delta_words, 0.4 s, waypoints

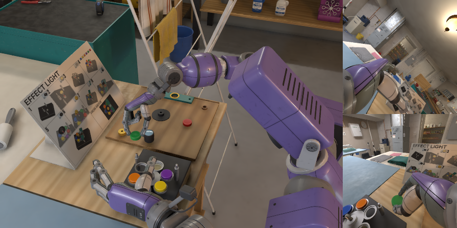R -123 830 901, -5 83 -56, -100 1 9, 17, tips 15 25 124, 15 69 125, 7 45 63, -10 43 56. L -101 582 533, -16 8 98, 99 4 15, 96, tips 15 12 123, 21 -106 124, 4 -106 125, -13 -107 122. Base. Camera 986, 0 64 77, 100 1 0

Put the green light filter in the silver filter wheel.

R right 11 up 8 near 55 ccw 29 close 15t500508498i501492498m500500500r500499501 L right 0 B500500500
